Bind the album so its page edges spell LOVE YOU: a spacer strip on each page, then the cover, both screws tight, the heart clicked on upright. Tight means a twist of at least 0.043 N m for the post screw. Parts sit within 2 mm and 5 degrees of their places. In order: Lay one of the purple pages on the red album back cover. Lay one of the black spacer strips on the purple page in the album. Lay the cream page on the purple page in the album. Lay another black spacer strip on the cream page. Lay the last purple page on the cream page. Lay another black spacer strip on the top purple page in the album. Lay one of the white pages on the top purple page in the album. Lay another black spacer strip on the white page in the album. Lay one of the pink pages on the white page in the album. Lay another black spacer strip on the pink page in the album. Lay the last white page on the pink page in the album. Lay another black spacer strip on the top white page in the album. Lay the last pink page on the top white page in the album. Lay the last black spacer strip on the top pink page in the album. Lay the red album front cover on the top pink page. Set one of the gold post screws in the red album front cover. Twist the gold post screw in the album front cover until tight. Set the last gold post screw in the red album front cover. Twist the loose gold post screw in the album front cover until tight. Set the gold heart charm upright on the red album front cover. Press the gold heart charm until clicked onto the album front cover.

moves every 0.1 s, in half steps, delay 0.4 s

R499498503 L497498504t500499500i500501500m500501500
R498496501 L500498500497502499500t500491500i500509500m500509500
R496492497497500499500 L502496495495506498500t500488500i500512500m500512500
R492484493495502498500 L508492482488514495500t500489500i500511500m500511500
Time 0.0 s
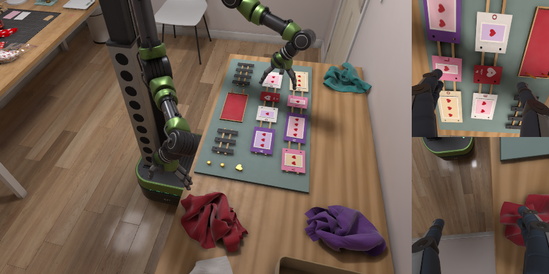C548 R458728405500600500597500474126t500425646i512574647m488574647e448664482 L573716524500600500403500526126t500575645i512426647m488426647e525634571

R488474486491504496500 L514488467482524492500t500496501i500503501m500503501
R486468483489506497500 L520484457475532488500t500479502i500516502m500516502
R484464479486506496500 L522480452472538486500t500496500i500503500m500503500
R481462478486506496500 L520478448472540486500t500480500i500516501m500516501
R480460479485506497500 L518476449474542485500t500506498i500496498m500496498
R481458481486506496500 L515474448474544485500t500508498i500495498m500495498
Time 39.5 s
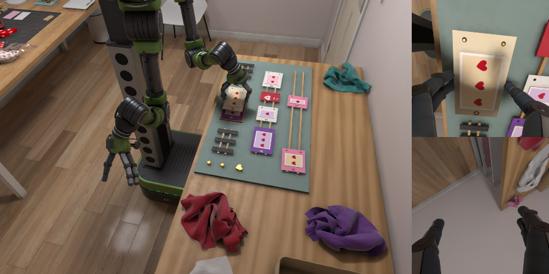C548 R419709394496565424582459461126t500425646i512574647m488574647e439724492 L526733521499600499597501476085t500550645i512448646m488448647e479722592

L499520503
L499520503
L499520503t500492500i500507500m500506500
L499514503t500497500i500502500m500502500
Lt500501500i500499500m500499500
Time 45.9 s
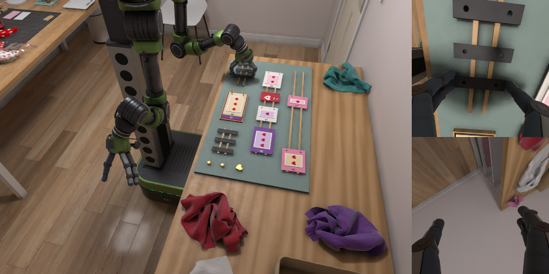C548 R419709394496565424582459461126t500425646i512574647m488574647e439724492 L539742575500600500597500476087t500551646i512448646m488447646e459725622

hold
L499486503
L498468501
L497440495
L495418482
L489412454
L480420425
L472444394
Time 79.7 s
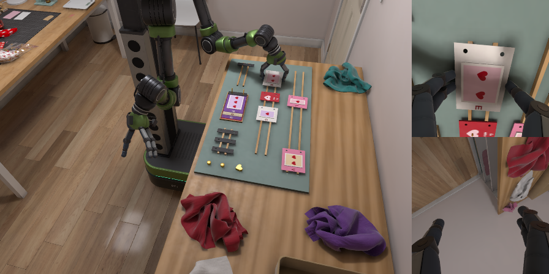C548 R431709421497565424583459462126t500425646i512574647m488574647e449724519 L577739565499600500596500472085t500553645i512450646m488450647e501721622

L395466413
L388486407
L386494404
L384498403499498503500
L384500403
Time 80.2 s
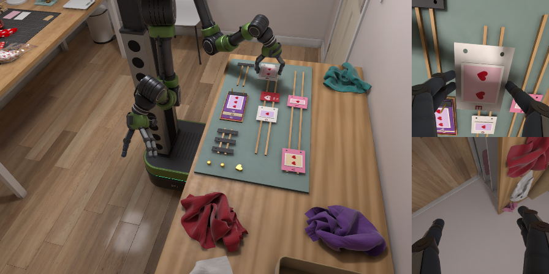C548 R431709421497565424583459462126t500425646i512574647m488574647e449724519 L566723556500600500596500472085t500553645i512450646m488450647e504718615

L385500405
L390502406
L400512417500498500500
L416522431
L441532452
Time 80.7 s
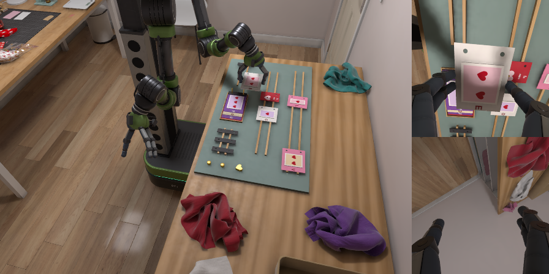C548 R431709421497565424583459462126t500425646i512574647m488574647e449724519 L543723536499600500596501473085t500553645i512450646m488450647e497716606

L465534471
L483526489
hold
L496504502498500501500
hold
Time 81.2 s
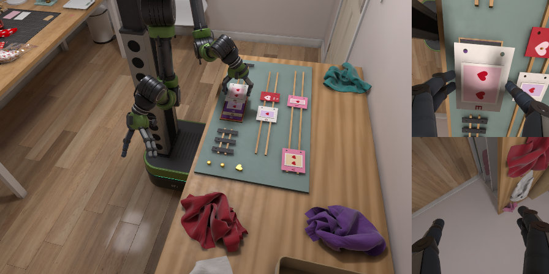C548 R431709421497565424583459462126t500425646i512574647m488574647e449724519 L526726521499600501597501474085t500553645i512450646m488450647e490713598

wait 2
L501500511
L504502520
L504506525
L504508525
L503508519
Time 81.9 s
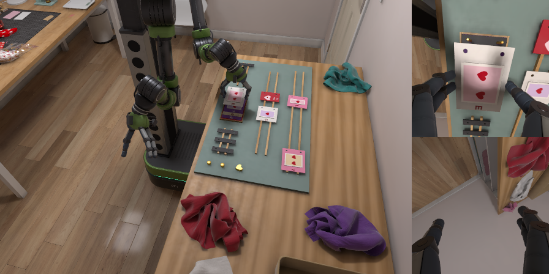C548 R431709421497565424583459462126t500425646i512574647m488574647e449724519 L525729520499600500597501474085t500553645i512450646m488450647e489714598

L502506512
L501508506
L500508504
L499510503
L499510503
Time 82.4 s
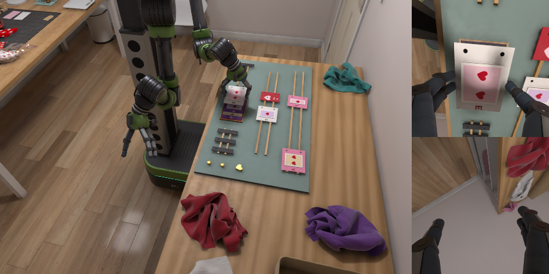C548 R431708421497565424583459462126t500425646i512574647m488574647e449724519 L526730524499600500597501474085t500553645i512450646m488450647e489715602

hold
hold
hold
hold
L499504503
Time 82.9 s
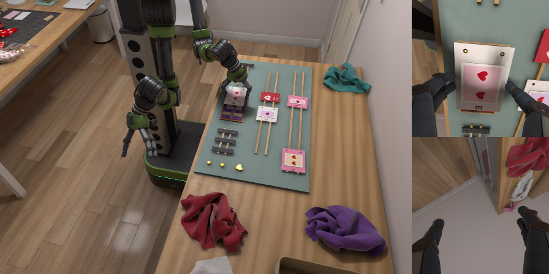C548 R431709421497565424583459462126t500425646i512574647m488574647e449724519 L526732524499600500597501474085t500553645i512450646m488450647e489716603

L499510503
L499514503
L498516501
L498516501
L497518504
L499518503
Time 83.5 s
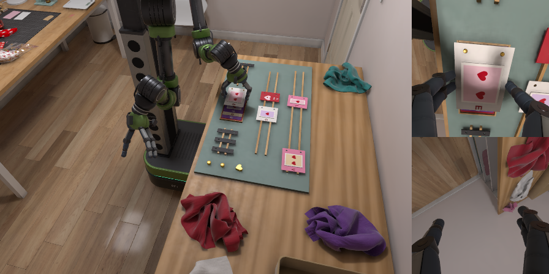C548 R431709421497565424583459462126t500425646i512574647m488574647e449724519 L526734524499600500597501474085t500553645i512450646m488450647e489716603

L499518503t500493500i500506500m500506500
Lt500498500i500502500m500502500
Lt500501500i500499500m500499500
Lt500502500i500498500m500498500
Lt500503500i500496500m500497500
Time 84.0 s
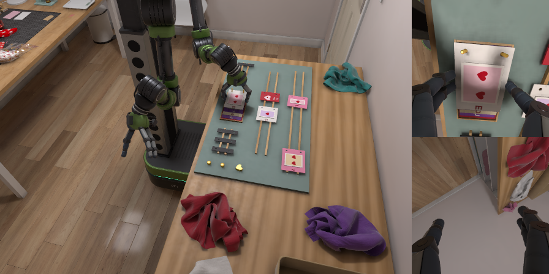C548 R431709421497565424583459462126t500425646i512574647m488574647e449724519 L526737524499600500597501474085t500553645i512450646m488450647e488717604

Lt500504500i500495500m500496500
Li500495500m500495500
hold
hold
hold
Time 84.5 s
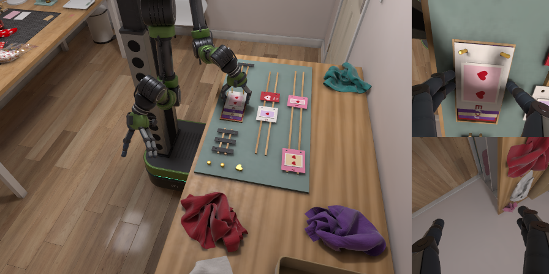C548 R431709421497565424583459462126t500425646i512574647m488574647e449724519 L526739524499600500597501474091t500556645i512447647m488448647e488717605

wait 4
L499478503t500501500i500498500m500498500
L498456505
L502426517
L508414537t500501500
L517422570
L524442602
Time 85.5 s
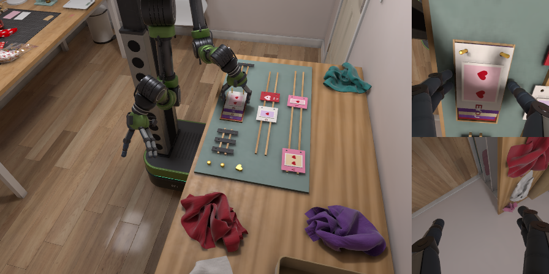C548 R431709421497565424583459462126t500425646i512574647m488574647e449724519 L526737524499600500597501474099t500559645i512442647m488443647e488717605

L530468626
L534486638
L536496642502498499500
L534498642
L535498640
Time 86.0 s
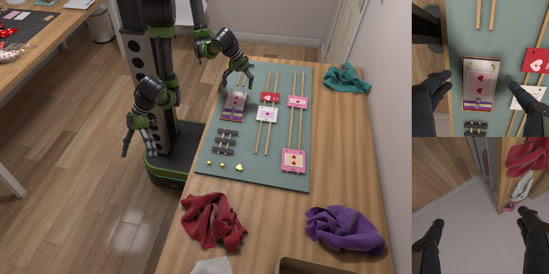C548 R431709421497565424583459462126t500425646i512574647m488574647e449724519 L529723535499600499597501474101t500559645i512442647m488442647e490717605

L535498640
L536500642
L534502642
L533508641
L531516633
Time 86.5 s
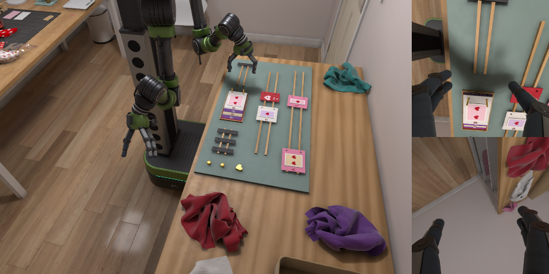C548 R431709421497565424583459462126t500425646i512574647m488574647e449724519 L536722563499600500597501475101t500559645i512442647m488442647e489723622

L528528614501500497500
L521538593
L513542563
L506540537
L503528519
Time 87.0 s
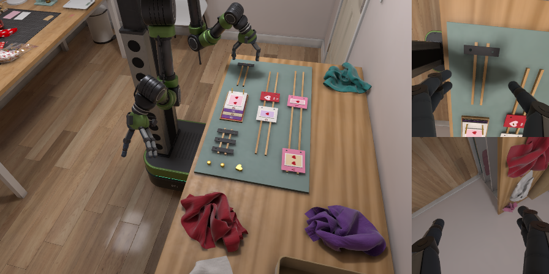C548 R431709421497565424583459462126t500425646i512574647m488574647e449724519 L544724590499600500597501475101t500559645i512442647m488442647e483726638

hold
hold
hold
hold
L497514499
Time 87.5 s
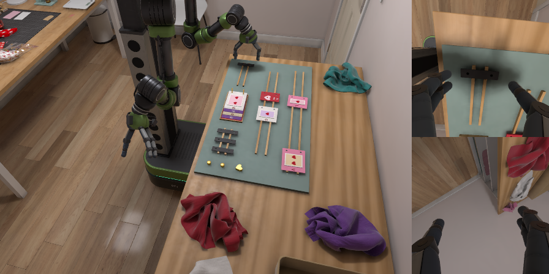C548 R431708421497565424583459462126t500425646i512574647m488574647e449724519 L546731601500600500597500475101t500559645i512442647m488442647e473726646

L495526498500498500500
L495538498
L495540498
L496540500
L496534502
L499526503
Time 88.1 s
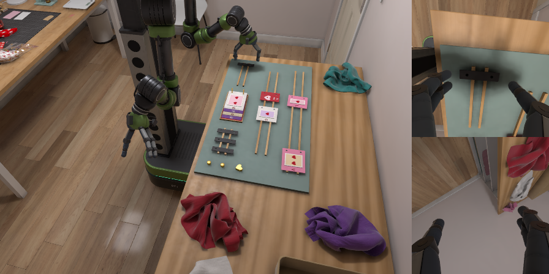C548 R431709421497565424583459462126t500425646i512574647m488574647e449724519 L546733600500600500597500475101t500559645i512442647m488442647e472726647

L499518503
hold
hold
hold
Lt500494500i500508500m500508500
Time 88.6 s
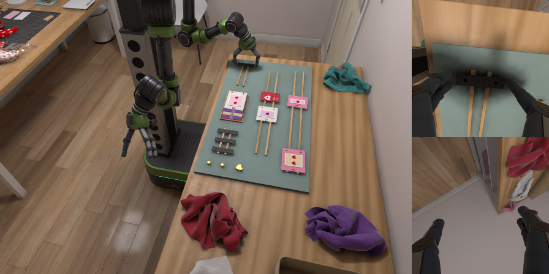C548 R431709421497565424583459462126t500425646i512574647m488574647e449724519 L546741600500600500597500476101t500559645i512442647m488442647e468725650

Li500511500m500510500
Li500505500m500505500
Lt500495500i500506500m500506500
Lt500498500i500502500m500502500
Lt500494501i500505501m500505501
Lt500491501i500508501m500507501
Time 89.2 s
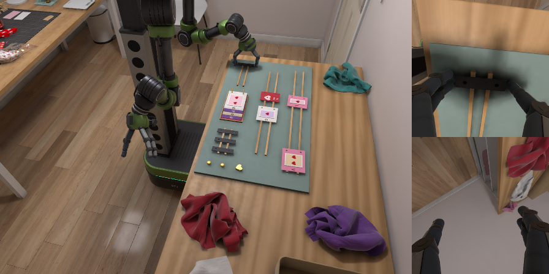C548 R431709421497565424583459462126t500425646i512574647m488574647e449724519 L545742600499600500597501476092t500555645i512446646m488446646e468725651

Lt500491501m500508501
L500502500t500491500i500509500m500509500
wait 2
L499486503
L500466500
L497436495
L492412481
L486408451
L479416421
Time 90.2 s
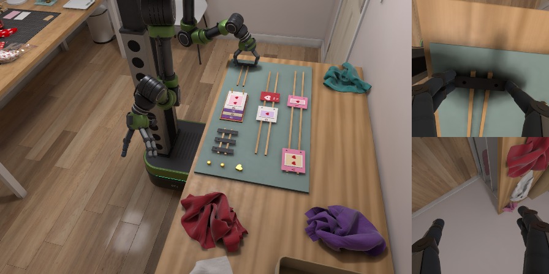C548 R431709421497565424583459462126t500425646i512574647m488574647e449724519 L546741600500600500597500476085t500552645i512449646m488449646e468725651

L471442389
L466468371
L462486359
L461494358
L461498356
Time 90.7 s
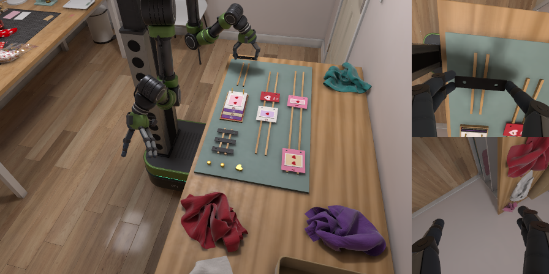C548 R431708421497565424583459462126t500425646i512574647m488574647e449724519 L544725592500600500597500476085t500552645i512449646m488449646e478726643

L461498356498498501500
L461500358
L462502364
L465510378
L471520398
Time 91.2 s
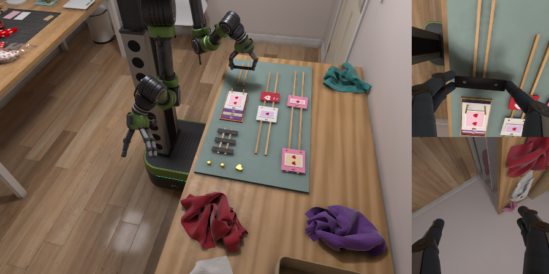C548 R431709421497565424583459462126t500425646i512574647m488574647e449724519 L537723563500600501597500476085t500552645i512449646m488449646e488724626

L480530427
L487534457
L492526481
hold
L497504499
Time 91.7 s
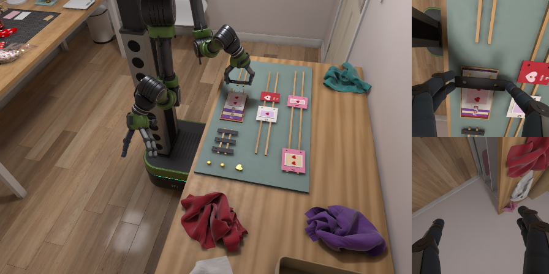C548 R431709421497565424583459462126t500425646i512574647m488574647e449724519 L530725538500600501597500477085t500552645i512449646m488449646e490719609

hold
hold
hold
L501500511
L503502519500502500500
L503506523
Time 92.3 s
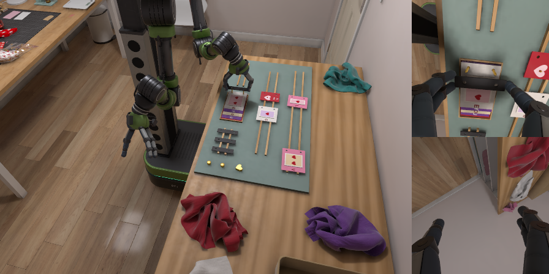C548 R431709421497565424583459462126t500425646i512574647m488574647e449724519 L529729534500600500597500477085t500552645i512449646m488449646e489718608

L502508521
L502508517
L501508511
L499508507
L499508503
L499510503
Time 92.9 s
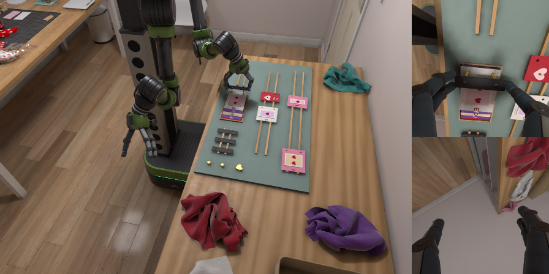C548 R431709421497565424583459462126t500425646i512574647m488574647e449724519 L530730536500600500597500476085t500552645i512449646m488449646e489719610

L499510503
hold
hold
hold
hold
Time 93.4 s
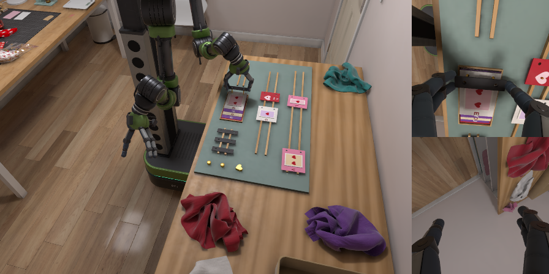C548 R431709421497565424583459462126t500425646i512574647m488574647e449724519 L530732537500600500597500476085t500552645i512449646m488449646e488720612

L498506501
L498514501
L496520502
L497522504
L497522504
L499520503t500493500i500506500m500506500
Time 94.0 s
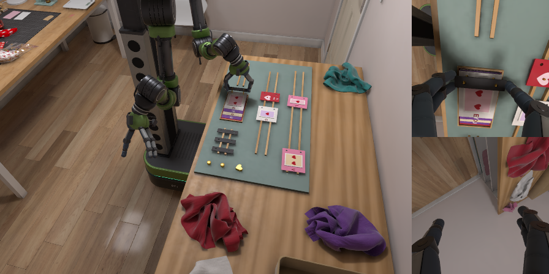C548 R431709421497565424583459462126t500425646i512574647m488574647e449724519 L530733537500600500597500476085t500552645i512449646m488449646e488720612

Lt500498500i500502500m500502500
L498506501t500501500i500499500m500499500
L498502501t500502500i500498500m500498500
Lt500503500i500496500m500496500
Lt500504500i500495500m500495500
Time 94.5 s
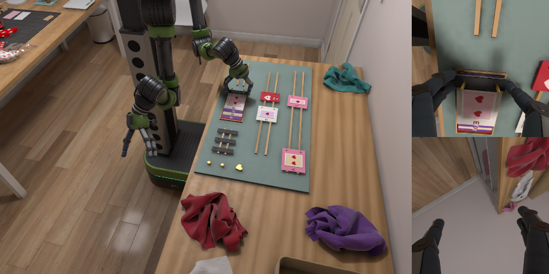C548 R431709421497565424583459462126t500425646i512574647m488574647e449724519 L530738537500600500597500476086t500552645i512449646m488449646e488721614

Lt500504500
hold
hold
hold
hold
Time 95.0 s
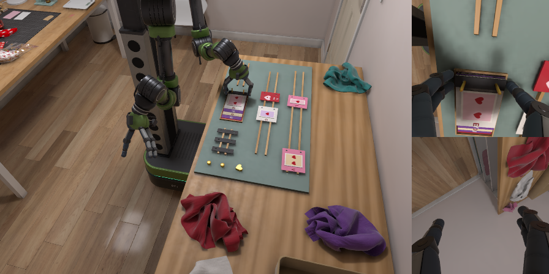C548 R431709421497565424583459462126t500425646i512574647m488574647e449724519 L530738537500600500597500476095t500556645i512445646m488444646e487721614

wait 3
L499476503
L499452503
L499428503
L499422503
L499440503
L499464503
hold
hold
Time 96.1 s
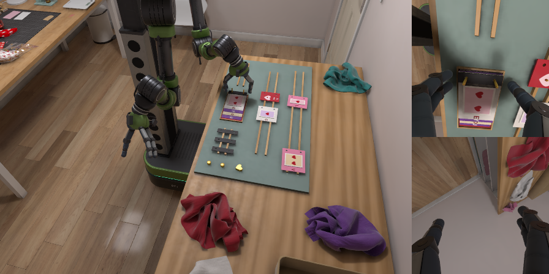C548 R431709421497565424583459462126t500425646i512574647m488574647e449724519 L530733537500600500597500476098t500558645i512443646m488443646e488720612

hold
hold
B500498500
B500492500
B500482500
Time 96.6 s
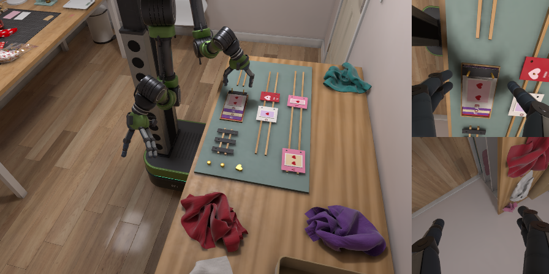C548 R431709421497565424583459462126t500425646i512574647m488574647e449724519 L530725537500600500597500476098t500558645i512443646m488443646e489719608

B500472500
B500462500
B500455501
B500448501
B500444501
B500440500
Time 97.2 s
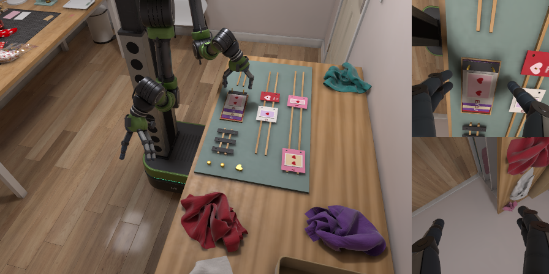C548 R430708416497565424583459462126t500425646i512574647m488574647e448724513 L528725532499600500597500476098t500558645i512443646m488443646e488718602

B500439500
B499438500
B499439501
B500441501
B500446501
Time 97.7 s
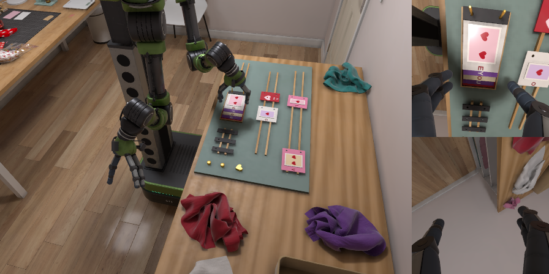C548 R423709389498565424583459462126t500425646i512574647m488574647e441724486 L522725505500600500597500476098t500558645i512443646m488443646e481718576

B500452500
B500459500
B500466500
B500475500
B500485500
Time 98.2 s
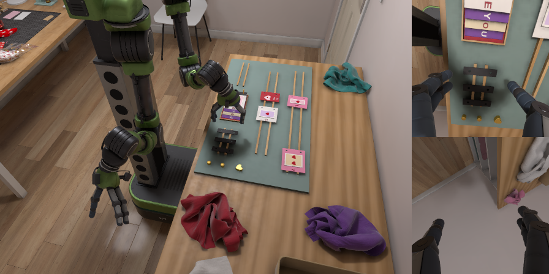C548 R416709358498565424583459462126t500425646i512574647m488574647e434724456 L514725475500600500597500476098t500558645i512443646m488443646e474719546

hold
hold
hold
hold
hold
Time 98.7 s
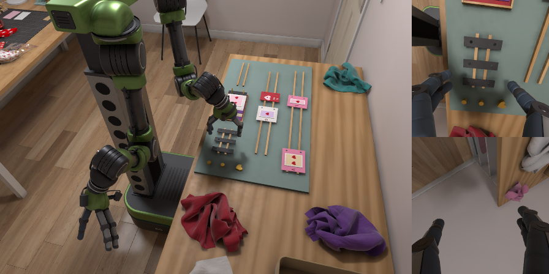C548 R412709342498566424583459462126t500425646i512574647m488574647e430725441 L510725459500600500597500476098t500558645i512443646m488443646e470719531

hold
hold
hold
hold
hold
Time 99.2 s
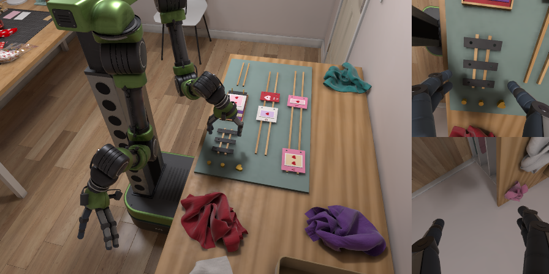C548 R412708343498565424583459462126t500425646i512574647m488574647e430724441 L510725460500600500597500476098t500558645i512443646m488443646e470719531

hold
hold
L518490495t500502500i500498500m500498500
L538482487
L575480475
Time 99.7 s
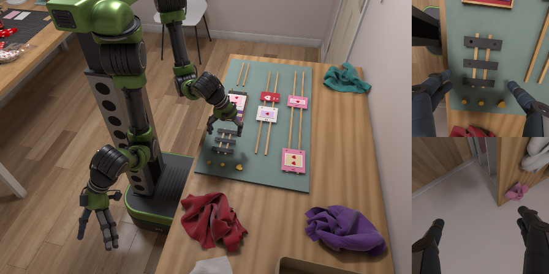C548 R412708343498565424583459462126t500425646i512574647m488574647e430724441 L510725460500600500597500476098t500558645i512443646m488443646e470719531

L602486463
L625492453500498500500
L634494451
L638496449499498498500
L639496451
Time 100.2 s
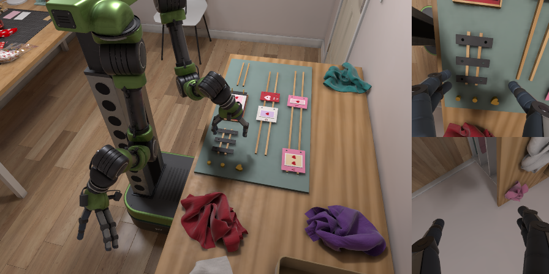C548 R412708343498565424583459462126t500425646i512574647m488574647e430724441 L517723457500600500597501476101t500560645i512442646m488442646e472717528

L640498448
L640498448
L638504449497498499500
L633510452
L618524459
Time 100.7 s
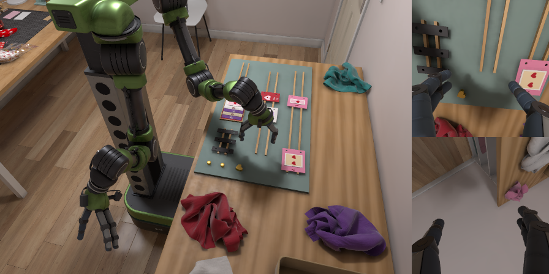C548 R412709343498565424583459462126t500425646i512574647m488574647e430724441 L544722446499600501597501477101t500560645i512442646m488441646e486707517

L595534466498498496500
L565542478
L536540488
L515530494
hold
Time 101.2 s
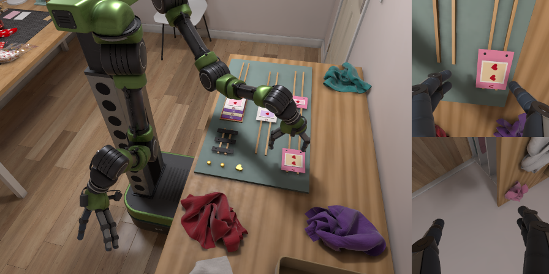C548 R412709343498565424583459462126t500425646i512574647m488574647e430724441 L571725436499600501598501478101t500560645i512442646m488441646e502691507

hold
hold
hold
hold
L498512505
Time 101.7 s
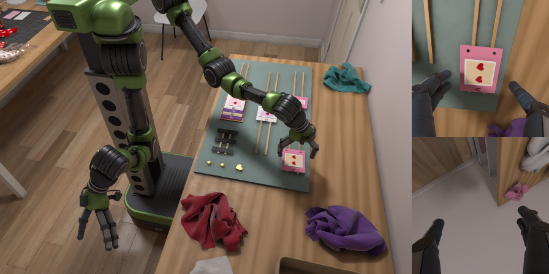C548 R412709343498565424583459462126t500425646i512574647m488574647e430724441 L578731434500600500598500479101t500560645i512442646m488441646e506684505

L497526508
L497538511498500501500
L496542509
L497538506
L497534506
L497524504
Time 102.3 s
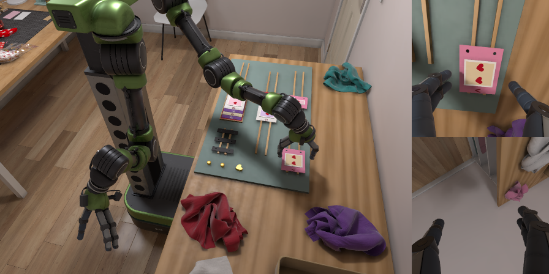C548 R412709343498565424583459462126t500425646i512574647m488574647e430724441 L577733434500600500598500479101t500560645i512442646m488441646e506685505

L497518504
hold
hold
hold
Lt500496500i500505500m500505500
